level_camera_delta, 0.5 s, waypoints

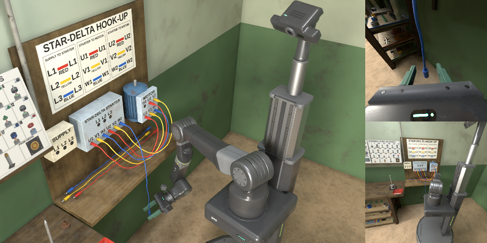R -174 1432 1234, -81 42 -40, -44 0 90, 53. Base. Camera 1903, 0 57 82, 100 0 0

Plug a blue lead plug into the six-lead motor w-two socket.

R501499500500500500459 B500500500
